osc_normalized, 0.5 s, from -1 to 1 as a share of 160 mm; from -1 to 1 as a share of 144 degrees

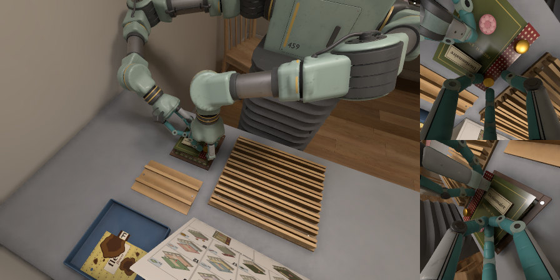R 418 -243 48, -5 74 -67, 5 -67 -74, 0, tips 0 -10 146, 7 1 145, -6 2 145. L 459 -158 54, 0 0 -100, -95 30 0, 33, tips 0 32 149, 19 -12 146, -18 -10 146. Base. Camera 770 4 588, -53 -26 -81, -47 88 2

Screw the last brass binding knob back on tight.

[0.002, -0.003, -0.002, 0.000, 0.000, 0.000, 1.00, 0.000, 0.000, 0.000, 0.000, 0.000, 0.000, 0.000, 0.000, 0.000, 0.002, -0.005, 0.063, 0.000, 0.000, 0.000, 0.50, 0.000, 0.005, -0.001, -0.008, 0.000, -0.002, -0.003, 0.001, 0.001, 0.000, 0.000, 0.000]
